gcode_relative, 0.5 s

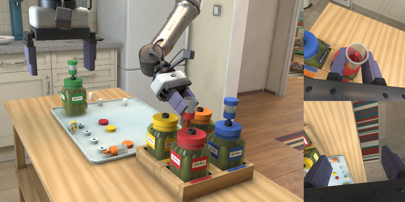R 518 10 1190, 0 0 -100, 0 -100 0, 94. L 448 354 1040, 81 20 -56, 24 -97 1, 32. Base. Camera 1127 -144 1330, -82 47 -32, 49 87 4

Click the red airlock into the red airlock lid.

T2 G91 G1 X5.5 Y6.0 Z-1.2 A0.1 B-1.8 C0.6 S0.0
